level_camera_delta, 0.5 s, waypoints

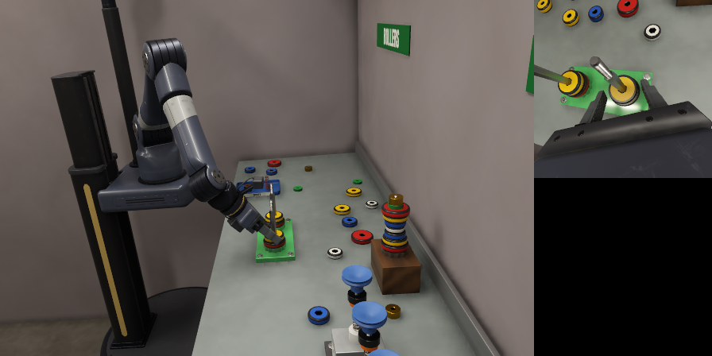R -35 522 959, 60 76 24, 37 0 -93, 63. Base. Camera 580, -3 36 93, 100 9 0

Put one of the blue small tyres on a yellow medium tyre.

R419475527500491500497 B500500500
